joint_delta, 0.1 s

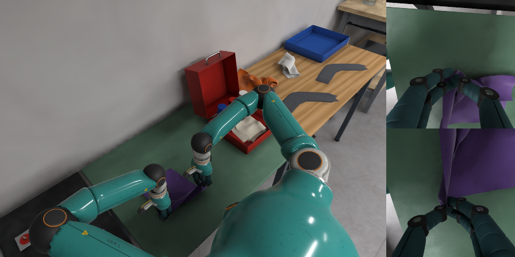R joints 105 58 -80 125 -90 81 -89, 379 -99 55, -1 0 -100, 100 0 -1, 0, tips 0 -4 145, 12 0 147, -12 0 147. L joints 121 58 -99 125 -84 68 89, 383 98 59, 0 0 -100, 100 0 0, 0, tips 0 9 144, 12 -3 147, -12 4 144. Torso joints 424. Base. Camera -43 319 948, 53 -48 -70, -69 -73 -2

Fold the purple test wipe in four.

R495499489546485491546500t500492499i500511499m500511499 L493497495544475491549500t500505500i500491499m500487501 T503 B500500500
